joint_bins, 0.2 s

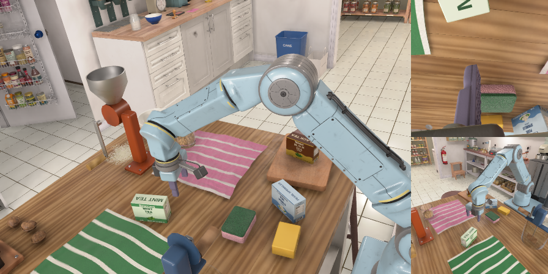R joints -5 39 9 82 -27 72 -24, 631 97 1020, -2 -1 -100, 32 -95 0, 72. Torso joints 542. Camera 122 600 1624, 51 -67 -53, -83 -54 -11

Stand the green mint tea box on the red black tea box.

119 138 129 112 127 132 130 254 128
